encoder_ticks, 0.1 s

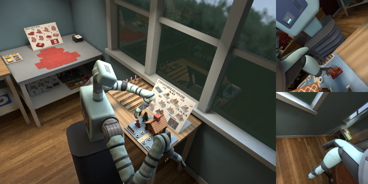R joints 0 61 45 130 155 164 152, 307 -518 278, 0 0 -100, 70 -71 0, 81, tips 13 -10 103, 18 89 104, 3 90 105. L joints 62 27 -53 94 151 -131 -37, 339 31 125, -5 2 -100, 96 29 -4, 20, tips 13 -24 104, 18 -56 105, 3 -56 105. Torso joints 293. Base. Camera -182 -951 1297, 35 68 -64, 91 -42 5
2049,2745,2563,3525,3811,3911,3778,81,13,-10,103,18,89,104,3,90,105,2755,2350,1444,3118,3765,562,1628,20,13,-24,104,18,-56,105,3,-56,105,293,0,0,2048

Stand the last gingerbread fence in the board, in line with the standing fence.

2049,2745,2562,3525,3810,3911,3778,81,13,-10,103,18,89,104,3,90,105,2735,2418,1487,3188,3759,613,1686,22,13,-22,104,18,-57,105,4,-57,105,294,0,0,2048
